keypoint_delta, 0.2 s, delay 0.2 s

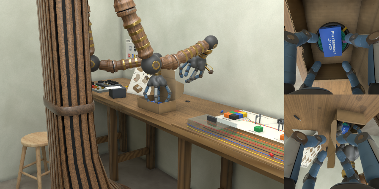R 280 364 1983, -42 81 42, -91 -39 -15, 44, tips 0 -32 179, 32 0 179, 0 32 179, -32 0 179. L 97 534 2044, 3 100 2, 15 -3 99, 93, tips 0 56 179, 56 0 179, 0 -57 179, -56 0 178. Base. Camera 594, 0 23 97, 100 1 0

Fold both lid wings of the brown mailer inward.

R499501500505502501497498499t500500500i500500500m500500500r500500500 L499473500500501497502500505t500500500i500499500m500500500r500500500 B500500500
